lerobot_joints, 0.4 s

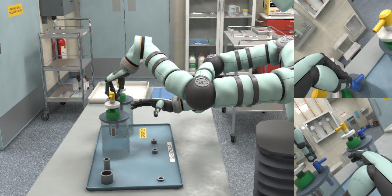R joints 86 17 -85 88 21 -87 -152, 585 150 145, 59 78 -21, 79 -61 0, 81, tips 13 -29 91, 18 107 92, 4 107 93. L joints 83 45 -45 76 83 -104 81, 663 193 203, 0 0 -100, -99 -14 0, 0, tips 11 -35 105, 18 -41 105, 4 -42 105. Torso joints 234. Base. Camera 222 1432 620, 25 -92 -30, -97 -25 -2
{"right_j1.pos": 86.5, "right_j2.pos": 16.5, "right_j3.pos": -84.7, "right_j4.pos": 87.5, "right_j5.pos": 20.7, "right_j6.pos": -86.8, "right_j7.pos": -151.9, "right_grip.pos": 100, "right_thumb_x.pos": 13.1, "right_thumb_y.pos": -28.9, "right_thumb_z.pos": 91.5, "right_index_x.pos": 18.0, "right_index_y.pos": 107.1, "right_index_z.pos": 91.7, "right_middle_x.pos": 3.7, "right_middle_y.pos": 107.4, "right_middle_z.pos": 93.4, "left_j1.pos": 82.8, "left_j2.pos": 45.5, "left_j3.pos": -45.3, "left_j4.pos": 76.4, "left_j5.pos": 83.4, "left_j6.pos": -104.3, "left_j7.pos": 81.0, "left_grip.pos": 0, "left_thumb_x.pos": 11.2, "left_thumb_y.pos": -35.2, "left_thumb_z.pos": 104.6, "left_index_x.pos": 18.1, "left_index_y.pos": -40.9, "left_index_z.pos": 105.1, "left_middle_x.pos": 4.2, "left_middle_y.pos": -42.5, "left_middle_z.pos": 104.8, "t1.pos": 233.9, "forward.pos": 0.0, "left.pos": 0.0, "turn_left.pos": 0.0}

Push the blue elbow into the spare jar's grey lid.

{"right_j1.pos": 86.5, "right_j2.pos": 16.5, "right_j3.pos": -84.7, "right_j4.pos": 87.5, "right_j5.pos": 20.7, "right_j6.pos": -86.8, "right_j7.pos": -151.9, "right_grip.pos": 100, "right_thumb_x.pos": 12.8, "right_thumb_y.pos": -29.7, "right_thumb_z.pos": 90.9, "right_index_x.pos": 18.0, "right_index_y.pos": 107.7, "right_index_z.pos": 91.2, "right_middle_x.pos": 3.7, "right_middle_y.pos": 107.9, "right_middle_z.pos": 92.8, "left_j1.pos": 83.4, "left_j2.pos": 45.5, "left_j3.pos": -45.2, "left_j4.pos": 76.1, "left_j5.pos": 84.0, "left_j6.pos": -104.9, "left_j7.pos": 81.0, "left_grip.pos": 0, "left_thumb_x.pos": 12.3, "left_thumb_y.pos": -39.3, "left_thumb_z.pos": 103.4, "left_index_x.pos": 18.3, "left_index_y.pos": -40.9, "left_index_z.pos": 105.5, "left_middle_x.pos": 3.1, "left_middle_y.pos": -42.5, "left_middle_z.pos": 104.8, "t1.pos": 233.9, "forward.pos": 0.0, "left.pos": -0.1, "turn_left.pos": 0.0}
